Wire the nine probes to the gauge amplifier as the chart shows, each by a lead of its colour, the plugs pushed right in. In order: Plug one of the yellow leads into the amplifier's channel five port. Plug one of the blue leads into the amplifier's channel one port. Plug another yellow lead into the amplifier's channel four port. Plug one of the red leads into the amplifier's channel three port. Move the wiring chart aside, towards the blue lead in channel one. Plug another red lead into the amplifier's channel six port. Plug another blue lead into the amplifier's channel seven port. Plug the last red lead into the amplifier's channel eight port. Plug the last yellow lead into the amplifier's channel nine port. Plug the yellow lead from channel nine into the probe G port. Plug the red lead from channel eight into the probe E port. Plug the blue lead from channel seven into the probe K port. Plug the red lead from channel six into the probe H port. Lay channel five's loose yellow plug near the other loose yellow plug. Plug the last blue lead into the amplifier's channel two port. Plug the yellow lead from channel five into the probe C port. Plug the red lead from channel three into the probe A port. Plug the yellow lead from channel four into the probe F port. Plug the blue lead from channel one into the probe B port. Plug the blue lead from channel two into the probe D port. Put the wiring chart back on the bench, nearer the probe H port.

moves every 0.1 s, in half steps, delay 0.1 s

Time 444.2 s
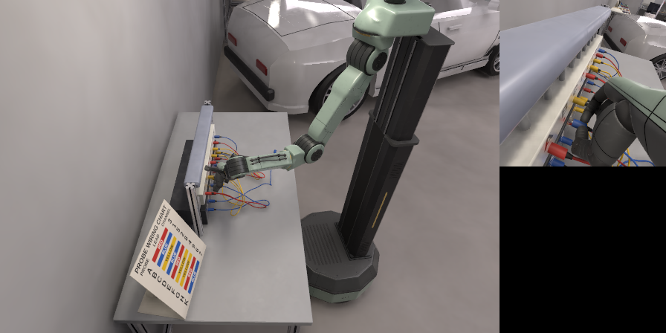C542 R458749493461592492501508600000t523541628i525567631m508554576r486552567e557710510

R494500501
R492500500
R492500500
R494498501
R494498501
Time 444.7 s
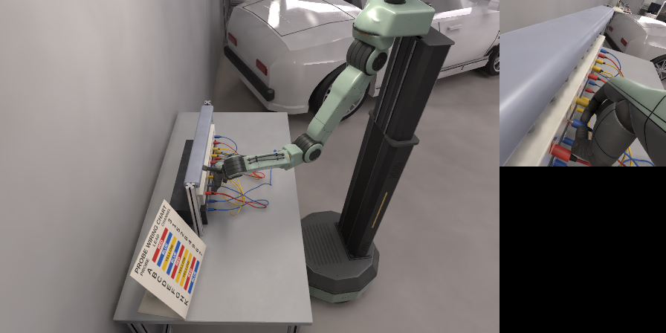C542 R457749493462592492500508600000t523541628i525567631m508554576r486552567e555709510

Rt502510496i502491495
R496500499t502512494i502489493
Rt502513493i502487492
Rt502515492i503486491
Rt503518490i504483489
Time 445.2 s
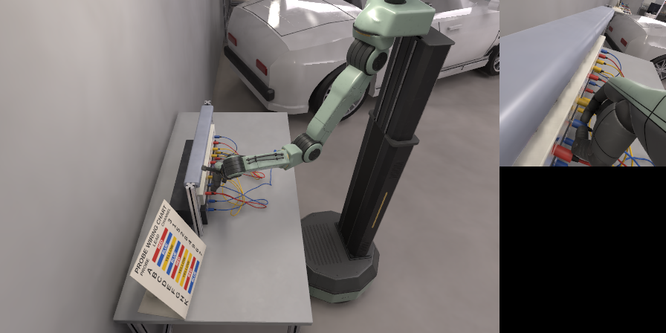C542 R456749493462592492500508600000t523541628i524567631m508554576r486552567e555709509

R494498501
R492496500t503519490i504482489
R490496500
R488498499
R485498501
